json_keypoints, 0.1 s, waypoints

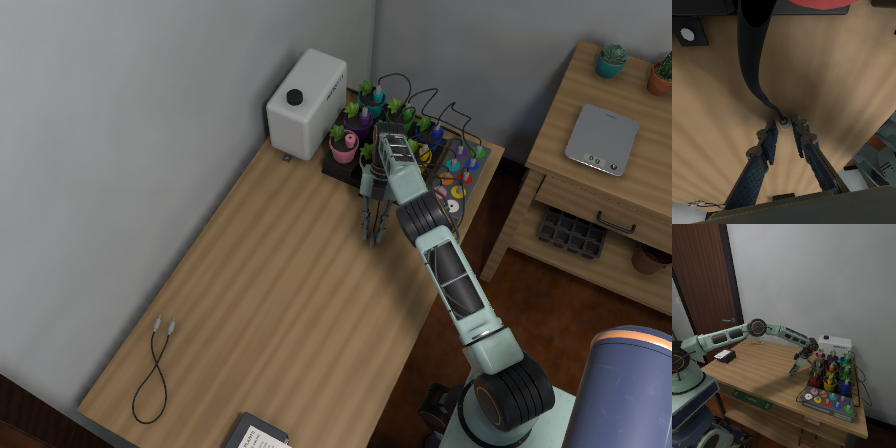R 460 -359 30, -12 45 -88, -97 -24 0, 24. Base. Camera 179 416 1511, 22 -44 -87, -89 -46 0
{"arm": {"points": [474.0, -413.7, 135.9, 481.6, -353.8, 29.9, 438.5, -364.4, 30.0]}, "base": [0.0, 0.0, 0.000]}

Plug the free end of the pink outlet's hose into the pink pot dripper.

{"arm": {"points": [474.0, -413.6, 136.0, 470.0, -356.6, 29.9, 450.1, -361.5, 30.0]}, "base": [0.0, -0.2, 0.000]}
